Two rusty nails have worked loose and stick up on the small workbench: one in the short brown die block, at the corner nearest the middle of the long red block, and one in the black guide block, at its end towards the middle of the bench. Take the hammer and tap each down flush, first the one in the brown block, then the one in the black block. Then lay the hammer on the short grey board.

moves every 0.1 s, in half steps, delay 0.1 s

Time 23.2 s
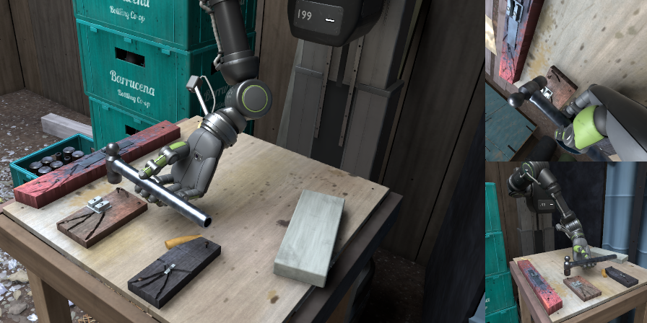C531 R472592399430493429486599504014t515536612i524566613m507565614r489564611l473564599e494505465

R500494500
Rt506530485i500487497r500498500
hold
hold
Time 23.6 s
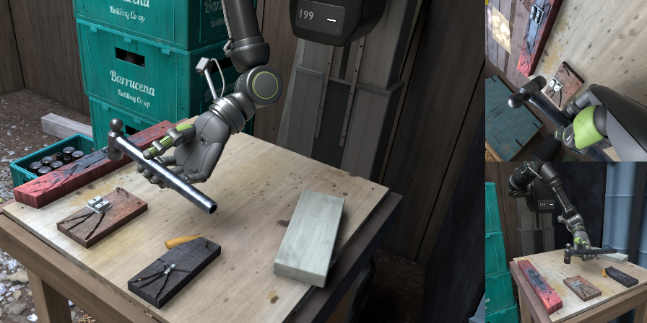C531 R473587399430490429480598506014t515536612i524566613m507565614r489565611l473563599e496502465

Rt506530485r500496499
R503494501
R503494501
hold
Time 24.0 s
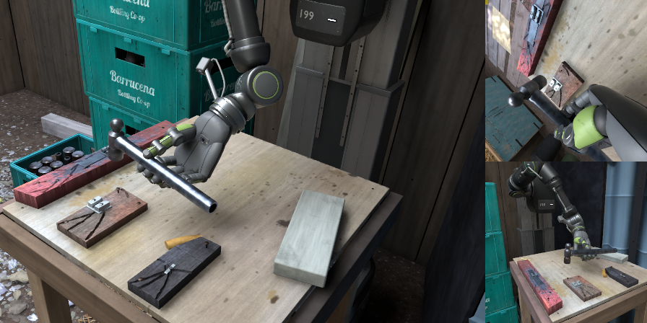C531 R474587399430490429480598505014t516536613i525567613m507565614r489564611l473563599e496502465

hold
R503494501
R503482501501500506500
R503468501499498512500
